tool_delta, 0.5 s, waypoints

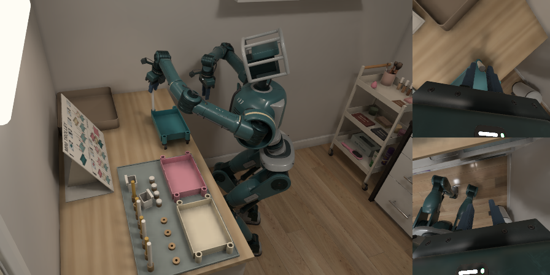R 56 919 1563, -1 100 0, -39 0 92, 34. L -220 840 1464, -27 94 20, 58 -1 82, 25. Base. Camera 1049, 4 61 79, 100 -7 0

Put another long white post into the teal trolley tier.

R500500500 L476451450505498487503 B500500500
